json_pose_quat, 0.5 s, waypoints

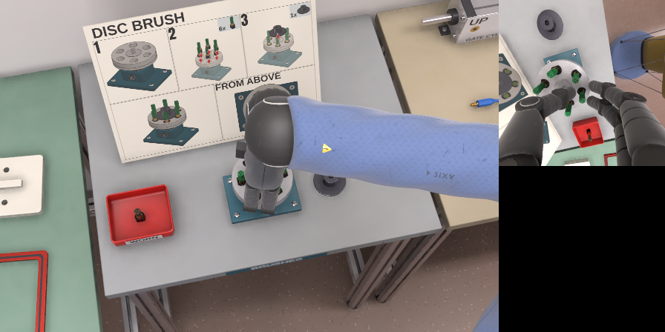R 586 -153 1011, -2 5 -100, -95 32 3, 20, tips 0 -22 177, 15 21 178, -15 20 178. Base. Camera 161 -58 2098, 40 -7 -92, -18 -98 -1
{"arm": {"position": [0.586, -0.153, 1.011], "rotation": [0.007, -0.583, 0.812, 0.024], "gripper": 0.020, "thumb": [0.000, -0.022, 0.177], "index": [0.015, 0.021, 0.178], "middle": [-0.015, 0.020, 0.178]}, "base": [0.000, 0.000, 0.000]}

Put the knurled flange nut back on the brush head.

{"arm": {"position": [0.599, -0.201, 1.063], "rotation": [0.001, -0.746, 0.666, 0.016]}}
